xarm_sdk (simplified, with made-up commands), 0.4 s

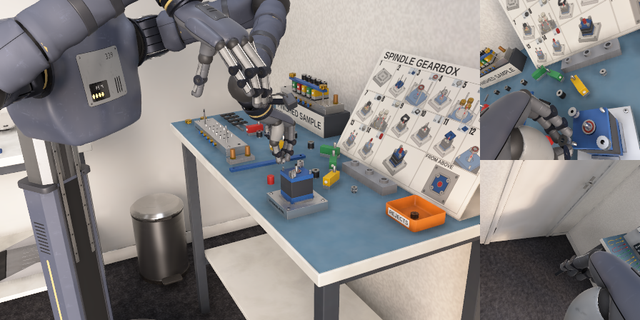R 559 -183 383, 0 0 -100, 100 0 0, 96, tips 15 -12 123, 21 106 124, 4 106 125, -13 107 122, -28 104 102. L 466 189 125, 0 0 -100, -18 -98 0, 6, tips 15 -36 124, 24 -57 126, 6 -58 125, -10 -43 56, -22 -42 51. Base. Camera 939 -806 575, -47 80 -38, 87 49 -5
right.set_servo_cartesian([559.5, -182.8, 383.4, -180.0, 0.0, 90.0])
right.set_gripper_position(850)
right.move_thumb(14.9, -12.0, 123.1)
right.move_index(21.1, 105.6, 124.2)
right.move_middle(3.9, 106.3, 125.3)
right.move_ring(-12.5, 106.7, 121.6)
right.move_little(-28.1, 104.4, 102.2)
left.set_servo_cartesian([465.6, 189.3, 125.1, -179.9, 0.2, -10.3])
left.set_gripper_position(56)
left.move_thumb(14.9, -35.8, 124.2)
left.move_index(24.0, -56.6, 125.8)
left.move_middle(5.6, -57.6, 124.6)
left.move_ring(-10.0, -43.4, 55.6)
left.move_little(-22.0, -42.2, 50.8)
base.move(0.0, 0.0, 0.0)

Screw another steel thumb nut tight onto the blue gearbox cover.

right.set_servo_cartesian([559.5, -183.0, 383.4, -180.0, 0.0, 90.0])
left.set_servo_cartesian([466.4, 189.1, 118.7, -179.9, 0.3, -10.4])
left.set_gripper_position(0)
left.move_thumb(15.7, -46.8, 120.3)
left.move_index(22.4, -49.7, 123.5)
left.move_middle(5.6, -53.6, 123.6)
left.move_ring(-10.3, -42.8, 55.6)
left.move_little(-21.4, -41.7, 51.2)
base.move(0.0, -0.2, 0.0)
